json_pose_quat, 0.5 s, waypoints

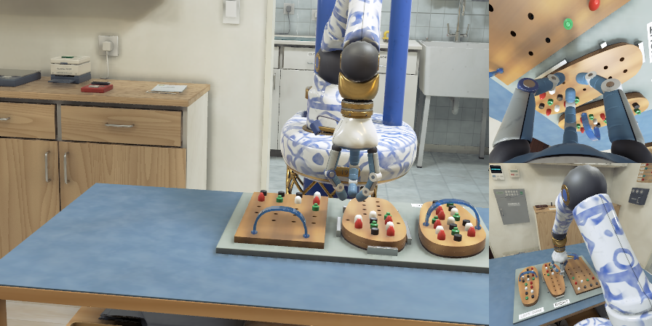R 528 46 877, 1 0 -100, -47 88 0, 21, tips 0 -19 147, 16 10 147, -16 9 146. Base. Camera 1938 19 1269, -96 -13 -24, -14 99 3
{"arm": {"position": [0.528, 0.046, 0.877], "rotation": [0.006, -0.241, 0.971, 0.001], "gripper": 0.021, "thumb": [0.000, -0.019, 0.147], "index": [0.016, 0.010, 0.147], "middle": [-0.016, 0.009, 0.146]}, "base": [0.000, 0.000, 0.000]}

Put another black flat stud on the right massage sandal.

{"arm": {"position": [0.417, -0.119, 0.877], "rotation": [0.005, -0.200, 0.980, 0.000], "thumb": [0.000, -0.018, 0.147]}}
